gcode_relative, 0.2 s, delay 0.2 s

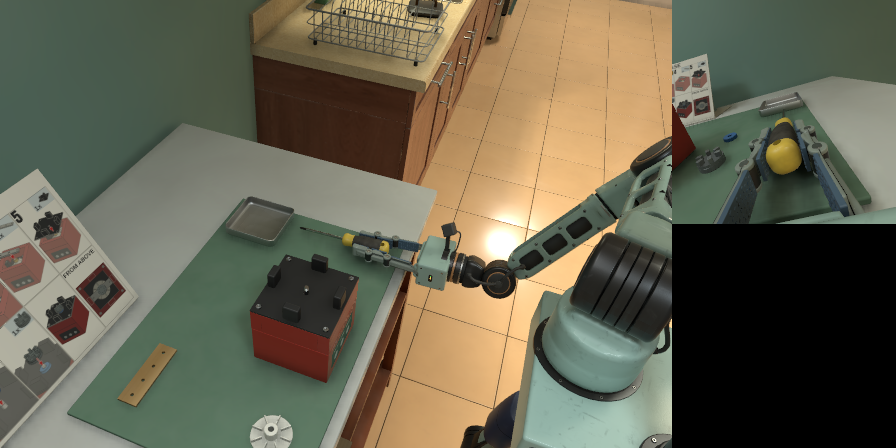R 438 -253 35, 100 0 -6, 0 -100 0, 31. Base. Camera 223 575 855, 24 -70 -67, -93 -36 5

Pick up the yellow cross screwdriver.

G91 G1 X0.5 Y-1.0 Z5.6 A0.4 B1.0 C1.0 S0.0
